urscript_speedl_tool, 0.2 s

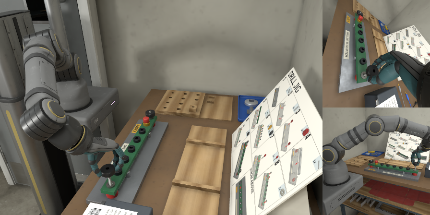R -148 429 481, 0 100 0, 84 0 54, 29, tips 13 18 105, 20 60 106, 6 59 105. Base. Camera 534, -2 48 88, 100 4 0

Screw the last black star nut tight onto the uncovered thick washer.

speedl(in_tool([-0.001, 0.003, 0.049, 0.00, 0.00, 0.00]), a=5)
rq_move(209)
set_thumb([0.000, 0.000, 0.000])
set_index([0.000, 0.000, 0.000])
set_middle([0.000, 0.000, 0.000])
set_base([0.000, 0.000, 0.00])
